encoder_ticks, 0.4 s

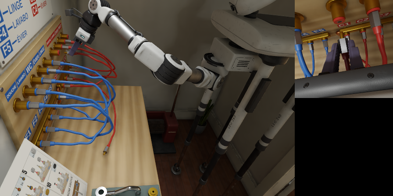R joints -36 110 72 78 -84 -87 -42, 900 -54 341, 54 -1 -84, -2 -100 0, 18. Torso joints 641. Camera 737 754 709, -19 -78 -60, -98 15 12
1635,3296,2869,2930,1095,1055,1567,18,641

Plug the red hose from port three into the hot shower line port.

1635,3294,2870,2933,1098,1056,1564,0,641
